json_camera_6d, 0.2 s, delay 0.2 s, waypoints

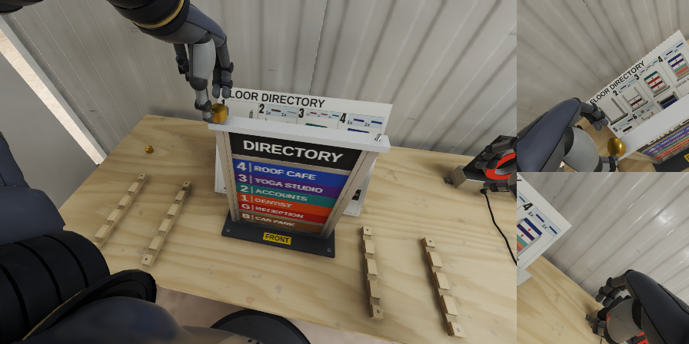R 431 4 402, 19 31 93, 16 -94 28, 24, tips 15 27 124, 24 66 125, 7 67 125, -10 40 67, -21 39 59. L -68 -113 335, 0 65 76, -20 74 -64, 47, tips 14 -14 125, 23 -75 125, 6 -75 125, -10 -34 65, -21 -39 59. Base. Head 23 50. Camera 543, 0 -65 -76
{"right": {"position": [0.431, 0.004, 0.402], "rotation": [-0.968, -0.098, 0.231, 0.163, -0.945, 0.284], "gripper": 0.024, "thumb": [0.015, 0.027, 0.124], "index": [0.024, 0.066, 0.125], "middle": [0.007, 0.067, 0.125], "ring": [-0.010, 0.040, 0.067], "little": [-0.021, 0.039, 0.059]}, "left": {"position": [-0.068, -0.113, 0.335], "rotation": [0.979, 0.153, -0.132, -0.202, 0.744, -0.637], "gripper": 0.047, "thumb": [0.014, -0.014, 0.125], "index": [0.023, -0.075, 0.125], "middle": [0.006, -0.075, 0.125], "ring": [-0.010, -0.034, 0.065], "little": [-0.021, -0.039, 0.059]}, "base": [0.000, 0.000, 0.000], "head": [0.402, 0.868]}

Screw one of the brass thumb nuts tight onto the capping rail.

{"right": {"position": [0.430, 0.003, 0.402], "rotation": [-0.968, -0.098, 0.231, 0.163, -0.945, 0.285], "gripper": 0.024, "thumb": [0.015, 0.027, 0.124], "index": [0.024, 0.066, 0.125], "middle": [0.007, 0.067, 0.125], "ring": [-0.009, 0.038, 0.066], "little": [-0.021, 0.039, 0.059]}, "left": {"position": [-0.055, -0.130, 0.350], "rotation": [0.980, 0.153, -0.131, -0.201, 0.746, -0.635], "gripper": 0.042, "thumb": [0.015, -0.018, 0.124], "index": [0.024, -0.075, 0.125], "middle": [0.006, -0.075, 0.125], "ring": [-0.010, -0.034, 0.064], "little": [-0.021, -0.040, 0.059]}, "base": [0.000, 0.000, 0.000], "head": [0.401, 0.868]}
